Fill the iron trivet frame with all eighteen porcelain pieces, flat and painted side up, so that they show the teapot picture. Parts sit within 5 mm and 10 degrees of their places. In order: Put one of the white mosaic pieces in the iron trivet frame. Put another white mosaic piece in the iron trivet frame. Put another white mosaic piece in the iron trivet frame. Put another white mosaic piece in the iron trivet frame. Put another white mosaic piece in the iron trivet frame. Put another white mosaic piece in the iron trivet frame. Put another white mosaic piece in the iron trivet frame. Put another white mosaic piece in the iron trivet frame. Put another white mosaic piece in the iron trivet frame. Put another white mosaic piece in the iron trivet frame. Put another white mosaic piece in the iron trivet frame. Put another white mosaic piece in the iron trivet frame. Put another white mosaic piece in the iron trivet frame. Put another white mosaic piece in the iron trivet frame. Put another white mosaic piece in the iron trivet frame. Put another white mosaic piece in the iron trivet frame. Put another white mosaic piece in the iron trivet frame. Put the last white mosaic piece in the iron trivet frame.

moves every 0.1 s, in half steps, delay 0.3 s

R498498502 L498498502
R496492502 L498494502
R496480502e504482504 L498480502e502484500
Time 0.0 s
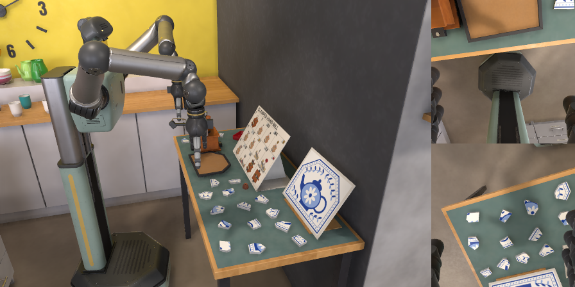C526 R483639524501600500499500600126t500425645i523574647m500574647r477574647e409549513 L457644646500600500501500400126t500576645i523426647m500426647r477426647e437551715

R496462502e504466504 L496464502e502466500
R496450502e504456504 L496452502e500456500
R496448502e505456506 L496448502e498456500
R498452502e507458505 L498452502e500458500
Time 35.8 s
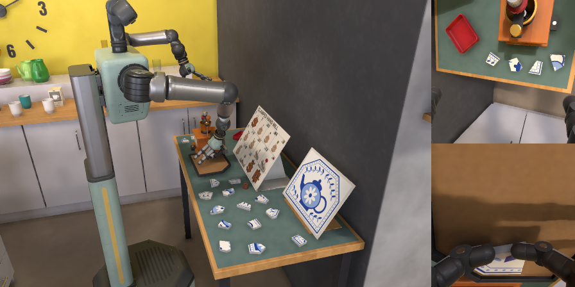C526 R495717662474594522418491444014t500483628i523603629m500515630r477601631e510603586 L471641737535593491408532479126t500576645i523397629m500426647r477397629e374575753

hold
hold
R499498502
R498498506500502500500
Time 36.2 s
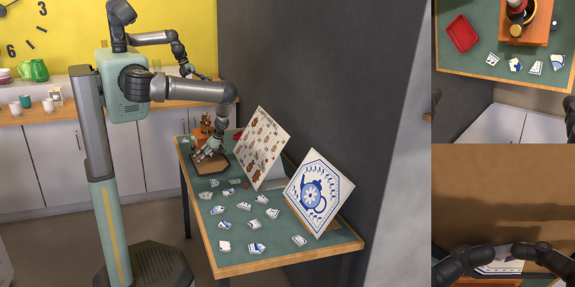C526 R493717664474594522418491444014t500483628i523603629m500515630r477601630e509604588 L471641737535593491408532479126t500576645i523397629m500426647r477397629e374575753

R496498507500504500500
R495498509500504500500
R496498507500504500500
R496498505
hold
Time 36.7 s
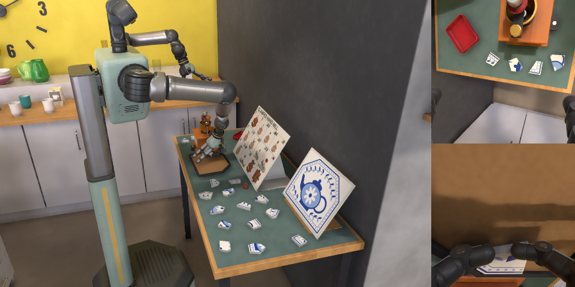C526 R493717666475594522417490445014t500483628i523603629m500515630r477601630e509604589 L471641737535593491408532479126t500576645i523397629m500426647r477397629e374575753

hold
hold
hold
R501500498
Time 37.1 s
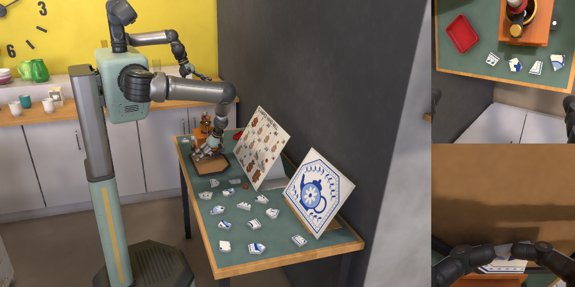C526 R492717667475594522416490446014t500483628i523603629m500515630r477601630e508605590 L471641737535593491408532479126t500576645i523397629m500426647r477397629e374575753

R502500501
R502498501500498500500
hold
R501498498
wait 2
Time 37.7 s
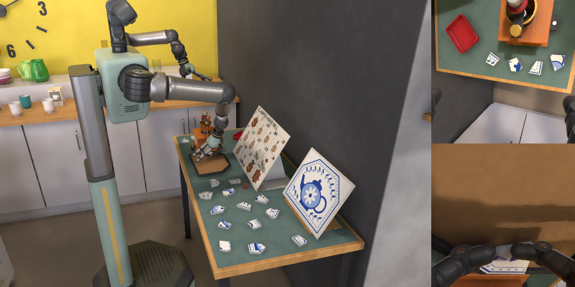C526 R493717668475594522416490446014t500483628i523603629m500515630r477601630e508605591 L471641737535593491408532479126t500576645i523397629m500426647r477397629e374575753

R500498500
R500498500500498500500
R502498501
hold
R502498499502498501500
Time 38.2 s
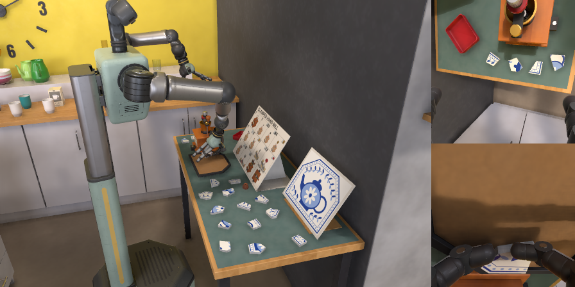C526 R493717668475594522417490446014t500483628i523603629m500515630r477601630e508605591 L471641737535593491408532479126t500576645i523397629m500426647r477397629e374575753

hold
hold
hold
R499490496497502497500t500496500m500504500
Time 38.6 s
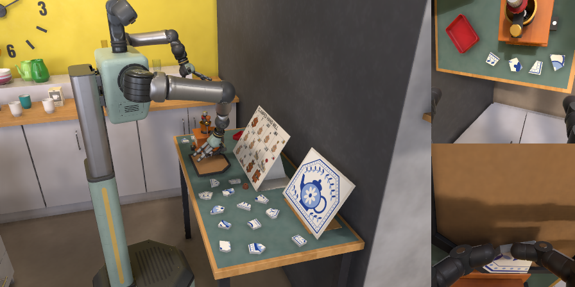C526 R494717668474594522418490444014t500483628i523603629m500515630r477601630e508605591 L471641737535593491408532479126t500576645i523397629m500426647r477397629e374575753

R502478486493508494500t500493500m500507500
R509462463489522495500t500491501m500509500e516466475
R520454433485538495500e525462451
R528450406480556496500t500496500e528464427
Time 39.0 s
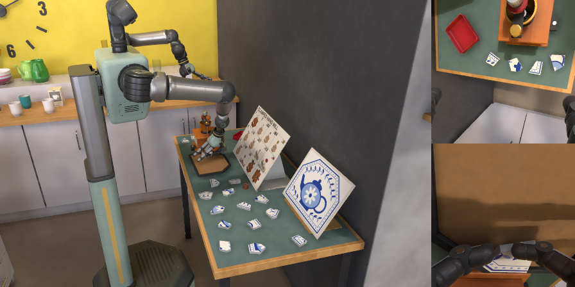C526 R494716668475595521417490445017t500482629i523603629m500516630r477601630e508604592 L471641737535593491408532479126t500576645i523397629m500426647r477397629e374575753

R534448387480568498500e527468410
R536454381482576499500e521472402
R535462385484576499500
R533468383484578499500
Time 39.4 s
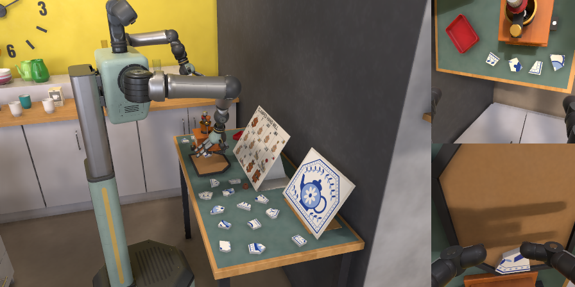C526 R499706652485598516403488478032t500475629i523603629m500524630r477601630e513596581 L471641737535593491408532479126t500576645i523397629m500426647r477397629e374575753

R532474388484578497500
R530482388487580494500
R527488389490580493500e489490417
R527494389492578493500
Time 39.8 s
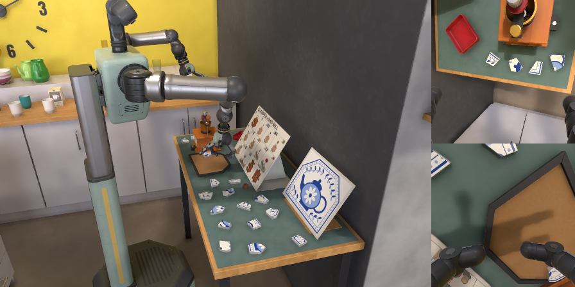C526 R507699627493599510407490536033t500474629i523603629m500524630r477601630e516591558 L471641736535593491408532479126t500576645i523397629m500426647r477397629e374575753

R528496387492578491500
R528502385495580490500
R529508383495580488500
R530514386498578487500e463506420
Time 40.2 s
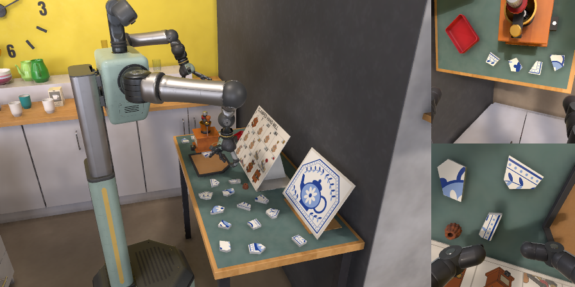C526 R514696603503600504444498583033t500474629i523603629m500524630r477601630e514589538 L471641737535593491408532479126t500576645i523397629m500426647r477397629e373575753

R533520389500578487500e462504426
R537528392502578486500e459510433
R538538394503576482500e460514440
R531550411503564482500
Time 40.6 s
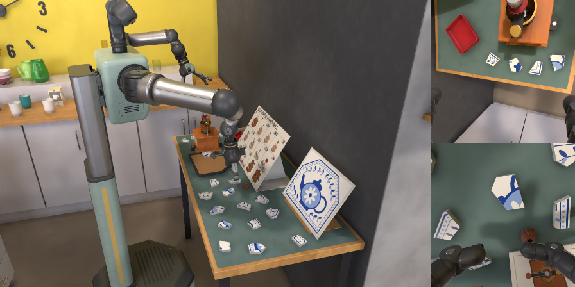C526 R521699578512599498501502600033t500474629i523603629m500524630r477601630e506591518 L471640736535593491408532479126t500576645i523397629m500426647r477397629e374575753

R522556434501548482500
R511550464500526485500
R504534487498510491500
R499518498
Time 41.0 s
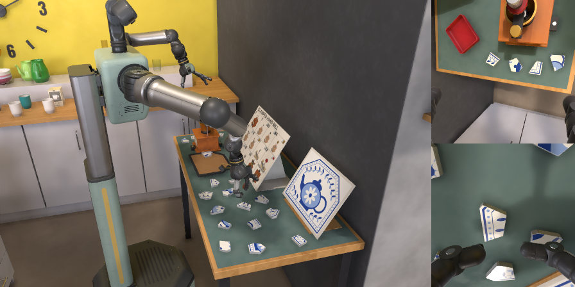C526 R529708557521597491551497586033t500474629i523603629m500524630r477601630e498594505 L471640736535593491408532479126t500576645i523397629m500426647r477397629e374575753

hold
hold
hold
hold
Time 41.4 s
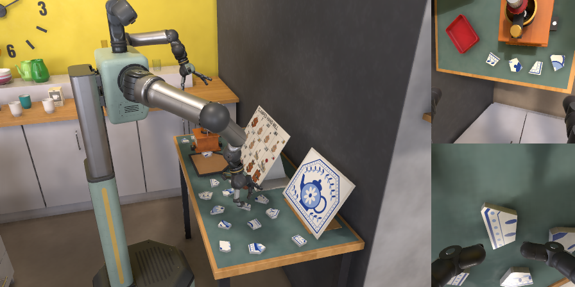C526 R530715553525596488558495582033t500474629i523603629m500524630r477601630e497598505 L471641736535593491408532479126t500576645i523397629m500426647r477397629e374575753

hold
hold
R499498502
hold
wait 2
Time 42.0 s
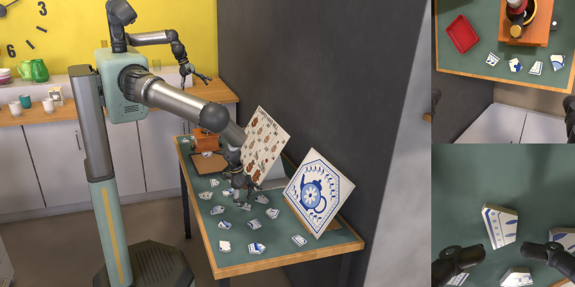C526 R530715553525596489557495582033t500474629i523603629m500524630r477601630e497598505 L471641736535593491408532479126t500576645i523397629m500426647r477397629e374575753

R498510499
R498522499
R498520499
R498512499
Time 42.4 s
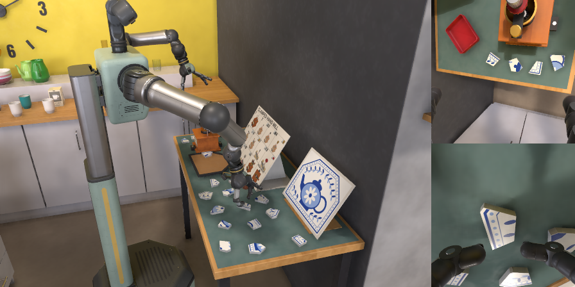C526 R530715554525596489557494582033t500474629i523603629m500524630r477601630e497598506 L471641736535593491408532479126t500576645i523397629m500426647r477397629e374575753

R498510501
R498510501
hold
hold
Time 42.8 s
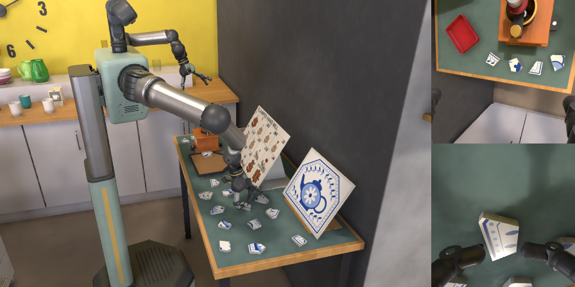C526 R530719554525596488557495582033t500474629i523603629m500524630r477601630e498600507 L471641736535593491408532479126t500576645i523397629m500426647r477397629e374575753

hold
R499500498t500505500m500497500r500501499
R499502498t500506500m500495500
hold
R499500498t500499500m500500501
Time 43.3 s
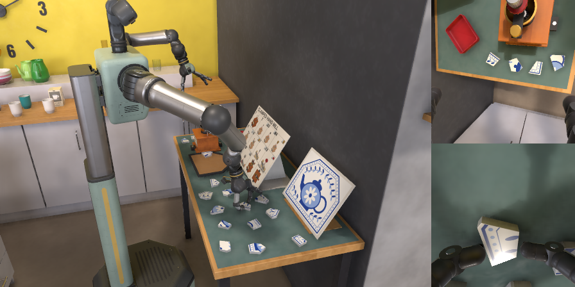C526 R530720554525596489557495582033t500474629i523603629m500524630r477601630e498600508 L471641736535593491408532479126t500576645i523397629m500426647r477397629e374575753

Rt500501499i500498502m500495498r500501499
Ri500496503r500499500
Rt500503499i500495504m500494498
hold
R498498499i500498502r500502499
R498494499i500498502
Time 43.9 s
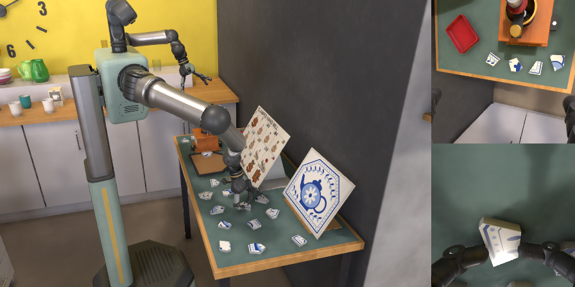C526 R530720554525596489557494582027t500477629i523602630m500522630r477600631e498600507 L471641736535593491408532479126t500576645i523397629m500426647r477397629e374575753

R499488498m500495498
R499482498t500504498i500498501m500493497r500501499
Rt500505498r500498501
Ri500498501m500492497r500497502
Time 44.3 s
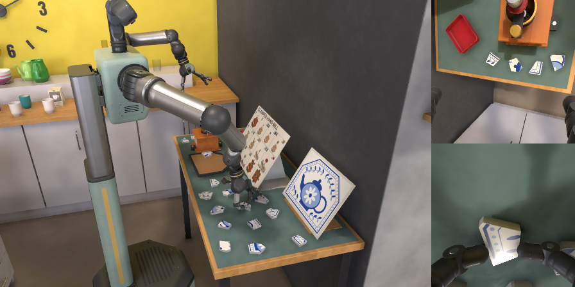C526 R530720554525596489557495582026t500477629i523598633m500521631r477598634e498600507 L471641736535593491408532479126t500576645i523397629m500426647r477397629e374575753

Rt500506497i500498502m500491496r500496503
Rt500507497i500497502m500490496r500496503
R498498499i500506495r500506495
Ri500510492r500509492
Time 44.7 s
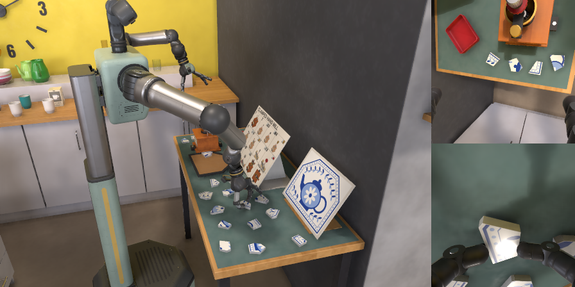C526 R530718554525596489557495582026t500477629i523595635m500521631r477596634e497599506 L471640736535593491408532479126t500576645i523397629m500426647r477397629e374575753

Rm500489495
hold
hold
hold
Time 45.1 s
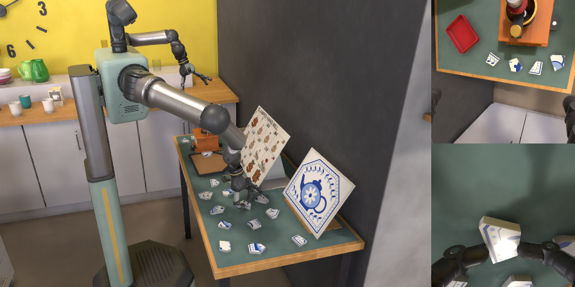C526 R530718554525596489557495582026t500477629i523599632m500521631r477599632e498599506 L471641736535593491408532479126t500576645i523397629m500426647r477397629e374575753

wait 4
R498490501e505492504
R497478503501496504500
R493464517501484511500
R486454533500470515500
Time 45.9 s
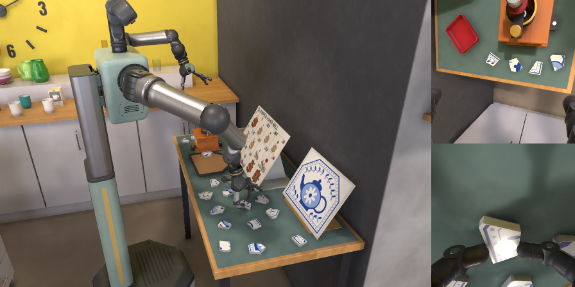C526 R530718554525596489557495582026t500477629i523604628m500521631r477603628e498599506 L471641736535593491408532479126t500576645i523397629m500426647r477397629e374575753

R481458549498458514500
R476468560495448515500
R472476573493436515500e536490553
R471480583495428515500e541486565
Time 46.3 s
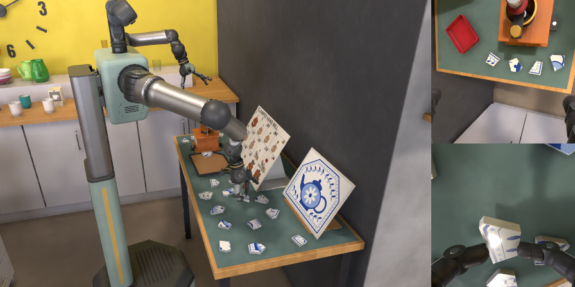C526 R528710559519598492544498590026t500477629i523604628m500521631r477603628e498596506 L471640736535593491408532479126t500576645i523397629m500426647r477397629e374575753

R471484589496426513500
R472486594498426512500
R476490595500426513500
R479492598500426513500e533492585
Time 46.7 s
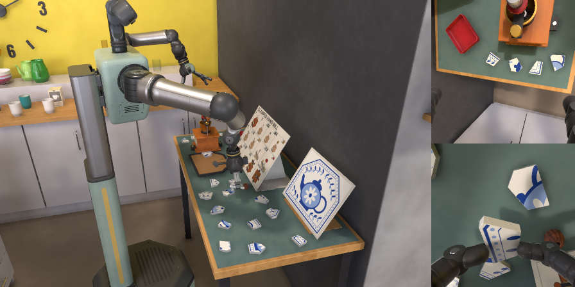C526 R523706573512599496503504600026t500477629i523604628m500521631r477603628e505593516 L471640736535593491408532479126t500576645i523397629m500426647r477397629e374575753

R478492602503426511500e529490592
R480494602505426510500
R478498600505426510500
R478498600508424509500
